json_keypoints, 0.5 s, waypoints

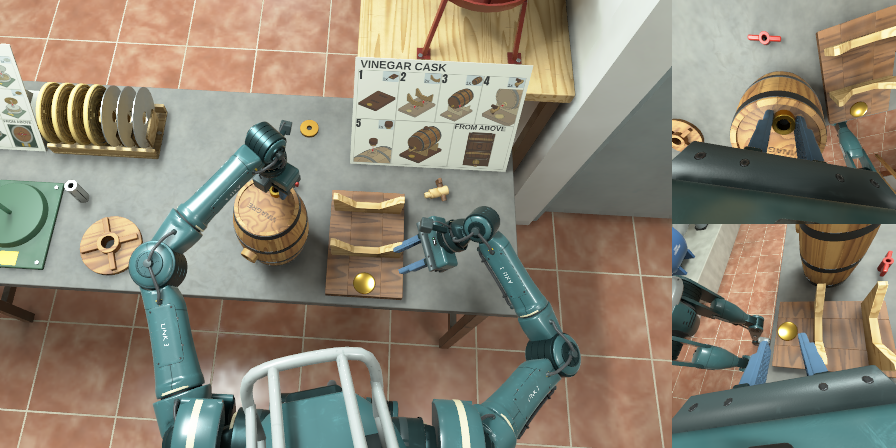R 449 -140 168, -17 69 -71, 97 25 0, 40. L 575 148 236, -1 0 -100, -50 -86 0, 30. Base. Camera 66 -12 1377, 35 2 -93, 5 -100 0
{"right": {"points": [469.5, -222.7, 252.5, 419.7, -147.8, 167.7, 477.5, -132.9, 168.0]}, "left": {"points": [576.0, 147.5, 356.2, 562.5, 126.5, 236.2, 587.6, 169.6, 236.2]}, "base": [0.0, 0.0, 0.000]}

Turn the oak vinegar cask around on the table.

{"right": {"points": [469.3, -222.9, 252.6, 419.4, -148.0, 167.9, 477.2, -133.0, 168.1]}, "left": {"points": [566.5, 137.4, 358.5, 557.9, 130.7, 238.5, 573.6, 143.7, 238.4]}, "base": [0.2, 0.1, 0.000]}
